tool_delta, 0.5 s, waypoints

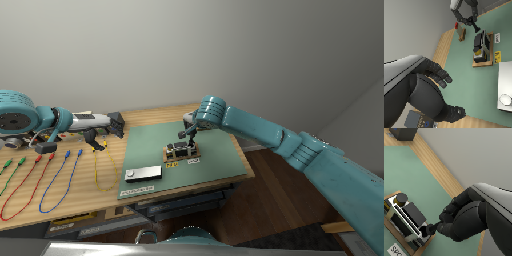R -5 414 344, 0 100 0, -39 0 92, 4, tips 15 35 124, 22 55 125, 4 53 124. L -285 362 269, 0 100 0, -60 0 -80, 54, tips 15 -12 124, 21 -81 126, 4 -81 126. Base. Head 2 48. Camera 556, 0 74 67, 100 0 0

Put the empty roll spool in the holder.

R498501519496506500496t502510497i499491497m500500500 L501499500500500500501t500500500i500500500m500500500 B500500500 E501500
